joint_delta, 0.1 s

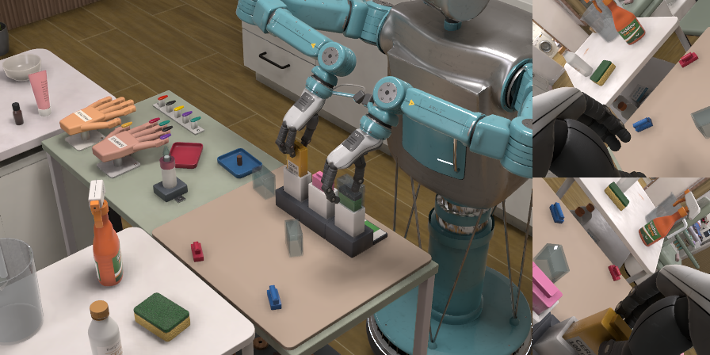R joints 123 36 -102 134 65 -92 95, 459 -135 178, 1 -16 -99, 100 0 1, 18, tips 15 30 124, 21 63 125, 4 63 125. L joints 115 36 -89 116 67 -82 73, 529 94 218, 0 1 -100, -99 16 0, 37, tips 15 -21 125, 21 -73 126, 4 -73 125. Torso joints 199. Base. Camera 1556 1146 1279, -51 -64 -57, -77 63 -3

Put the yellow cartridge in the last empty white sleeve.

R474493461505450515527485t502523492i499485495m500492497 L499500499500499501500499t500500500i500500500m500500500 T501 B500500500
